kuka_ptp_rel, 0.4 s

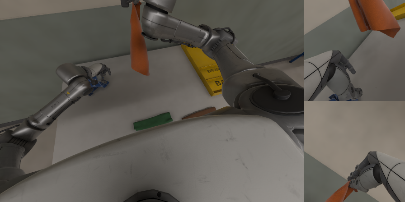R joints 60 42 -42 135 9 -101 68, 631 -120 1285, 64 4 -76, 77 0 64, 0, tips 17 42 135, 26 52 135, 6 52 136, -11 47 60. L joints 31 45 -46 121 32 -60 35, 604 121 936, 12 -13 -98, -81 56 -17, 27, tips 14 -21 134, 16 -81 136, 7 -47 80, -11 -44 71. Torso joints 784. Base. Camera 115 -19 1461, 41 -14 -90, -31 -95 0

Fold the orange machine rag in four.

L: GRIP(26.8)
